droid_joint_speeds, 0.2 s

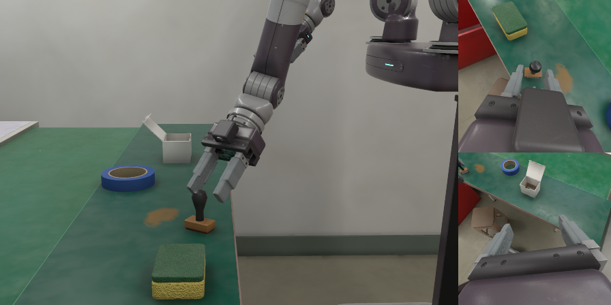R joints 32 -2 43 130 111 44 2, 378 -219 238, 66 35 -67, 57 -81 13, 94. L joints 7 49 40 76 58 -39 -18, 545 366 65, 46 59 -66, 78 -62 -1, 46. Torso joints 719. Camera 534 1132 332, -3 -97 -26, -100 3 0

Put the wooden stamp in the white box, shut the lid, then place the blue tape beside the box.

[0.01, 0.00, 0.00, 0.00, 0.00, 0.00, 0.00, 0.00, 0.10, 0.23, -0.08, -0.22, -0.05, 0.05, -0.04, 0.51, 0.000]
